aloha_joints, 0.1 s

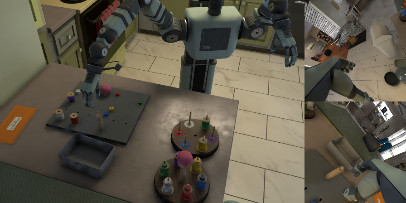R joints 156 29 -38 85 -7 -23 -15, 484 -584 144, 0 0 -100, 88 -47 0, 42, tips 12 12 105, 20 66 105, 5 67 106, -8 34 55. L joints 169 22 49 111 67 -28 2, 446 166 281, 0 0 -100, -96 -29 0, 81, tips 13 10 103, 18 -89 104, 3 -89 105, -11 -90 102. Torso joints 717. Base. Camera 1383 -436 910, -75 7 -66, 9 100 0
[2.955, 0.392, 0.851, 1.942, 1.165, -0.483, 0.028, 1.00, 0.013, 0.010, 0.103, 0.018, -0.089, 0.104, 0.003, -0.089, 0.105, -0.011, -0.090, 0.102, 2.726, 0.500, -0.672, 1.487, -0.127, -0.402, -0.263, 0.52, 0.012, 0.012, 0.105, 0.020, 0.066, 0.105, 0.005, 0.067, 0.106, -0.008, 0.034, 0.055, 0.717, 0.000, 0.000, 0.000]

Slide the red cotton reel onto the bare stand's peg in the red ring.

[2.955, 0.392, 0.851, 1.941, 1.166, -0.483, 0.028, 1.00, 0.013, 0.010, 0.103, 0.018, -0.089, 0.104, 0.003, -0.089, 0.105, -0.011, -0.090, 0.102, 2.665, 0.606, -0.693, 1.334, -0.130, -0.445, -0.263, 0.52, 0.013, 0.011, 0.105, 0.020, 0.066, 0.105, 0.005, 0.067, 0.106, -0.008, 0.034, 0.055, 0.717, 0.000, 0.000, 0.000]
